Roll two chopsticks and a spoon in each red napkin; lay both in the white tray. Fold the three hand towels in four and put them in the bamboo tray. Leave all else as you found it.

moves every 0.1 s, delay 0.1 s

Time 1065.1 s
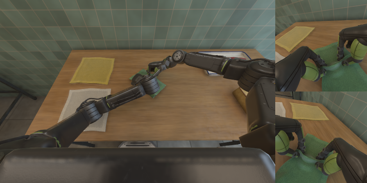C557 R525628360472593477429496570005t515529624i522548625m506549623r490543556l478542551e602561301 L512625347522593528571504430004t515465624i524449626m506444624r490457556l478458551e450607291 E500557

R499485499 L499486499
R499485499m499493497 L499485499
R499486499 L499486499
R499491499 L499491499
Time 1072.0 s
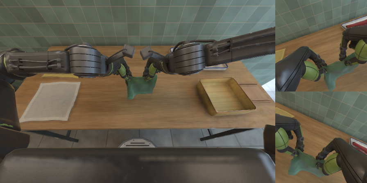C557 R513586324464593498494500600004t513530624i522549625m506550625r490543556l478542551e602520295 L493585324536593502506500400003t517465625i524449626m506446623r490457556l478458551e397551301 E500557

B483434499
B483433499
B483433500
B483433500
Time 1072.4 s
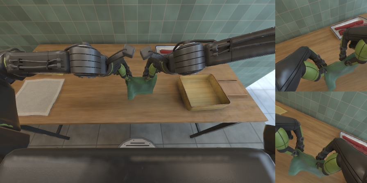C557 R513586324464593498494500600004t513530624i522549625m506550625r490543556l478542551e601520295 L493585325536593502506500400003t517465625i524449626m506446623r490457556l478458551e397551301 E500557

B482433500
B483433499
B483434499
B484436499
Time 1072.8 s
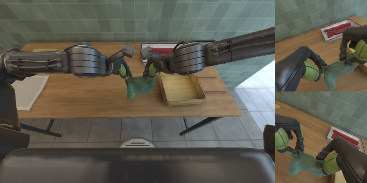C557 R513586324464593498494500600004t513530624i522549625m506550625r490543556l478542551e601520295 L493585325536593502506500400003t517465625i524449626m506446623r490457556l478458551e397551301 E500557

B484439500
B485441500
B485444500
B486447499
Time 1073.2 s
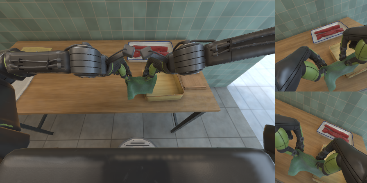C557 R513586324464593498494500600004t513530624i522549625m506550625r490543556l478542551e602520295 L493585325536593502506500400003t517465625i524449626m506446623r490457556l478458551e397551301 E500557

B487451499
B489455500
B490459500
B491464500
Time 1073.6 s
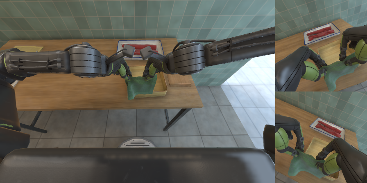C557 R513586325464593498494500600004t513530624i522549625m506550625r490543556l478542551e605520294 L493585325536593502506500400003t517465625i524449626m506446623r490457556l478458551e400551300 E500557

B492469500
B493474500
B495479500
B496485500
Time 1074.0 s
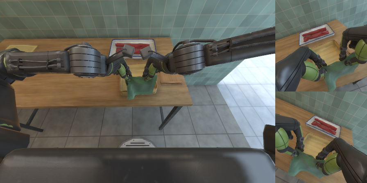C557 R513586325464593498494500600004t513530624i522549625m506550625r490543556l478542551e603520294 L493585325536593502506500400003t517465625i524449626m506446623r490457556l478458551e399551301 E500557

B497490500
hold
hold
hold
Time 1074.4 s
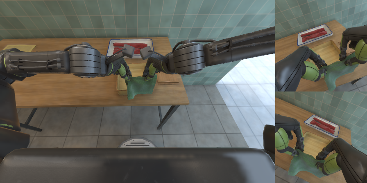C557 R513586325464593498494500600004t513530624i522549625m506550625r490543556l478542551e604520294 L493585325536593502506500400003t517465625i524449626m506446623r490457556l478458551e400551300 E500557

hold
hold
hold
R501499499500500500500 L501499499
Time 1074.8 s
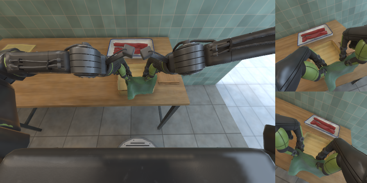C557 R513586324464593498494500600004t513530624i522549625m506550625r490543556l478542551e605520294 L493585325536593502506499400003t517465625i524449626m506446623r490457556l478458551e401551300 E500557

R500499499 L500499499
hold
hold
hold
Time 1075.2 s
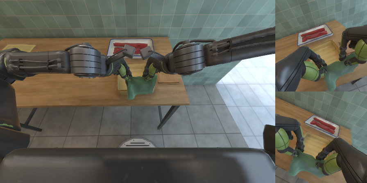C557 R513586324464593498494500600004t513530624i522549625m506550625r490543556l478542551e605520294 L493585324536593502507500400003t517465625i524449626m506446623r490457556l478458551e401551300 E500557

hold
hold
hold
R500503498 L500503498
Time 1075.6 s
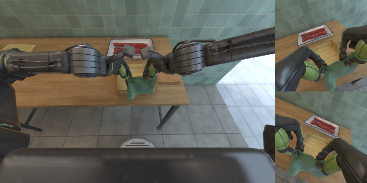C557 R513586324464593498494500600004t513530624i522549625m506550625r490543556l478542551e605520294 L493585325536593502507500400003t517465625i524449626m506446623r490457556l478458551e401551300 E500557

R500507497500499500500 L499506497
R499510497 L499508497
R499510497500499500500 L499510497
R499511497 L499511497
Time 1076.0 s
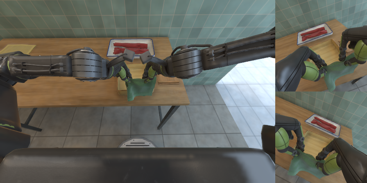C557 R513590324464593498493500600004t513530624i522549625m506550625r490543556l478542551e605522295 L493588324536593502507500400003t517465625i524449626m506446623r490457556l478458551e400552300 E500557

R498512498 L498511498500500501500
R498512499 L498512498
R498512500 L498512499
R498512500e497505505 L497512499
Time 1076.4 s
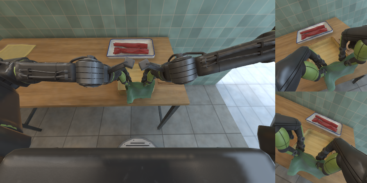C557 R512595323464593498493500600004t513530624i522549625m506550625r490543556l478542551e604526298 L492594323535593502507500400003t517465625i524449626m506446623r490457556l478458551e400556300 E500557

R498511500 L497511500
R498509504499500500500 L498510504
R498509508 L498509509499500500500
R499509512498500500500 L498508512498499500500e496501498
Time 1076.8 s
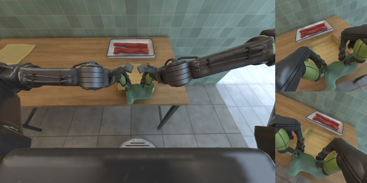C557 R511600325464593496493501600004t513530624i522549625m506550625r490543556l478542551e602529300 L491599325535593502507499400003t517465625i524449626m506446623r490457556l478458551e399559298 E500557

R499507513 L498507513498500500500e497500498
R499506513498500500500 L498506513499500500500e500501499
R499506511 L498507512498500500500e499502499
R499506511499500500500 L498506511e499503499
